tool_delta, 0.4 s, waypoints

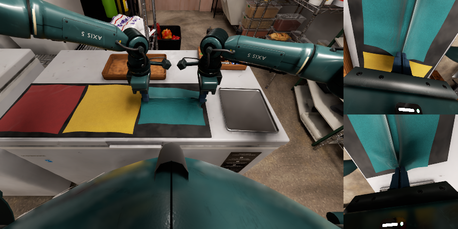R 114 403 392, 0 100 0, 2 0 100, 2. L -98 403 396, 1 100 1, -1 1 -100, 2. Base. Head 0 52. Camera 1297, 0 79 61, 100 0 0

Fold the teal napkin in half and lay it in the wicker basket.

R500500465500500499503 L500500465500500500498 B500500500 E500500
